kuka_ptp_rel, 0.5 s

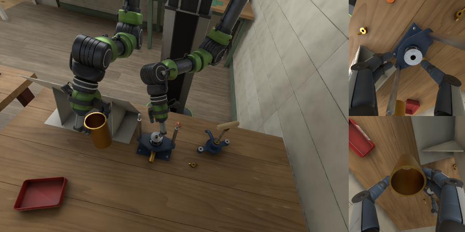R joints -5 17 99 -11 -77 -165, 620 -198 249, 0 0 -100, -98 20 0, 61, tips 0 -39 145, 12 39 146, -12 39 147. L joints -35 12 89 -37 -85 -114, 514 -2 149, -1 0 -100, 83 55 0, 59, tips 0 39 145, 12 -38 146, -12 -38 147. Torso joints 724. Base. Camera 903 57 742, -62 0 -79, -18 97 14

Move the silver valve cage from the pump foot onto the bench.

R: PTP_REL {A1 0.08, A2 -0.11, A3 0.16, A4 0.07, A5 -0.02, A6 -0.07}
R: GRIP(46.1)
L: PTP_REL {A1 0.98, A2 1.33, A3 -1.85, A4 0.20, A5 1.00, A6 -0.47}
L: GRIP(59.3)
